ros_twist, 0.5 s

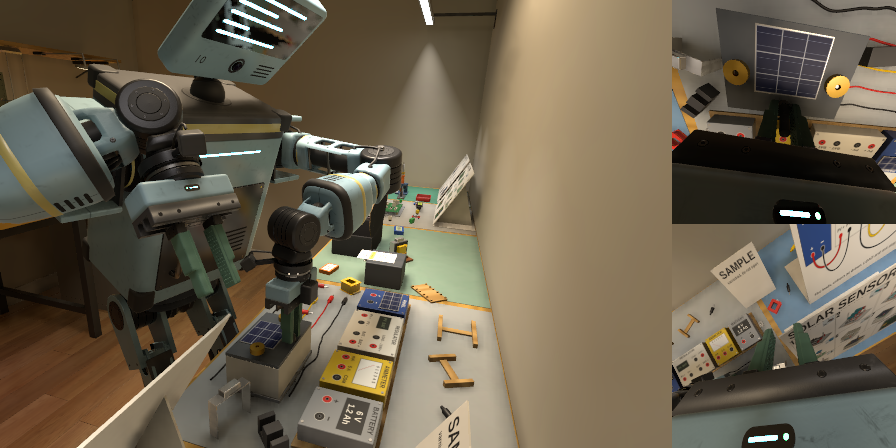R 450 -292 312, 56 -4 -83, -5 -100 1, 27. L 368 -60 95, -2 0 -100, -19 98 0, 17. Base. Camera 780 -551 505, -53 80 -29, 83 56 5

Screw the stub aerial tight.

right_twist: {linear: {x: 0.000, y: 0.000, z: 0.000}, angular: {x: 0.00, y: 0.00, z: 0.00}}
right_gripper: {position: 0.027}
left_twist: {linear: {x: 0.000, y: 0.001, z: 0.000}, angular: {x: -0.04, y: -0.01, z: -2.06}}
left_gripper: {position: 0.000}
cmd_vel: {linear: {x: 0.000, y: 0.000}, angular: {z: 0.000}}
